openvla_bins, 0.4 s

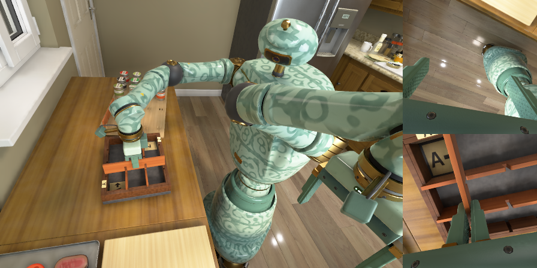R -220 97 717, -9 76 64, -28 -64 71, 5. L 213 153 351, -12 77 63, -40 -62 68, 110. Base. Camera 649, 13 -77 -63

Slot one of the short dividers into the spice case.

127 137 137 128 128 128 1 128 128 128 128 128 128 255 128 128 128
